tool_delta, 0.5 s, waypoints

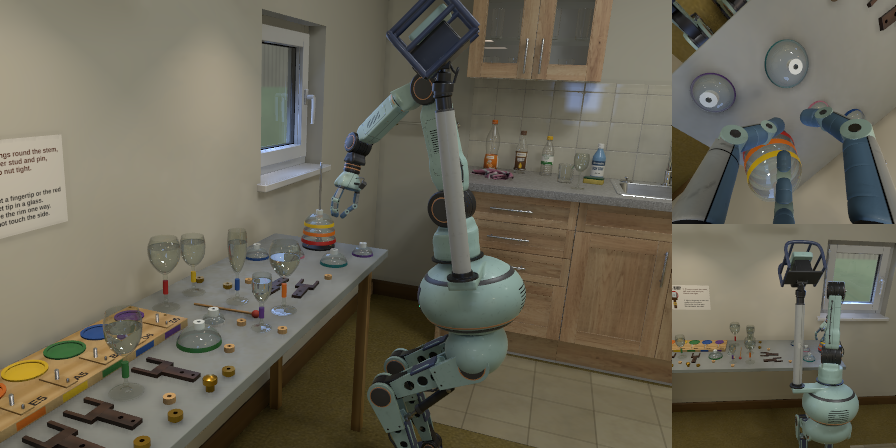R 34 453 1943, -21 96 -20, -98 -21 1, 37, tips 0 -8 146, 25 14 147, -37 21 147. Base. Camera 611, 1 24 97, 100 -4 0

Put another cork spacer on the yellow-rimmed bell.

R675501605524486472501t500499500i500500500m500501500 B500500500
